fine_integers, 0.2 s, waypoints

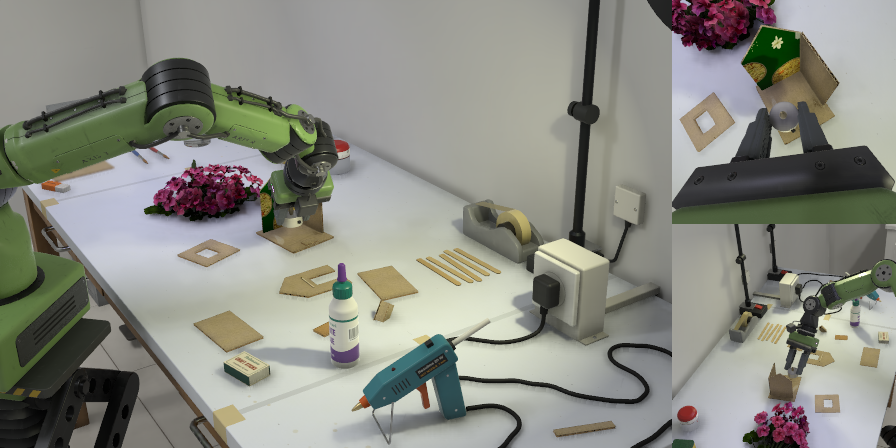R 393 -342 63, 56 37 -75, 55 -84 0, 35. Camera -997 -800 686, 88 24 -41, 25 -97 -4
39263,-34222,6290,-26419,-7902,-10091,3536

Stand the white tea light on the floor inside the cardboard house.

40507,-33489,5051,-26418,-7902,-10086,3347
